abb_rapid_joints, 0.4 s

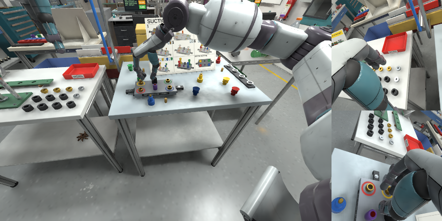R joints 126 73 -79 117 90 -63 7, 688 -300 96, 1 -1 -100, 79 61 0, 23, tips 21 37 153, 34 80 155, 9 80 154. L joints 138 24 -74 99 68 -98 70, 768 -45 265, 0 0 -100, -100 0 0, 119, tips 22 14 152, 30 -130 154, 6 -130 154. Torso joints 284. Base. Camera 240 -50 375, 55 -44 -71, -62 -78 0
T_ROB_R: MoveAbsJ [125.8,73.4,-78.5,116.6,90.5,-63.2,6.6], vmax, fine, tool0;
T_ROB_R: g_MoveTo 22.5;
T_ROB_R: Set_thumb [21.3,36.8,153.2];
T_ROB_R: Set_index [34.1,79.5,154.7];
T_ROB_R: Set_middle [8.8,79.9,154.3];
T_ROB_L: MoveAbsJ [138.3,24.2,-73.9,98.7,68.5,-98.2,69.7], vmax, fine, tool0;
T_ROB_L: g_MoveTo 119.0;
T_ROB_L: Set_thumb [21.5,13.6,151.9];
T_ROB_L: Set_index [29.9,-129.7,153.6];
T_ROB_L: Set_middle [5.8,-130.2,154.5];
Set_torso [283.6];
Set_base [0.0,0.0,0.0];

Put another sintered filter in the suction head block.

T_ROB_R: MoveAbsJ [122.7,83.4,-75.6,125.2,99.8,-62.6,-6.2], vmax, fine, tool0;
T_ROB_R: g_MoveTo 22.7;
T_ROB_R: Set_thumb [21.2,36.5,153.2];
T_ROB_R: Set_index [34.1,79.6,154.8];
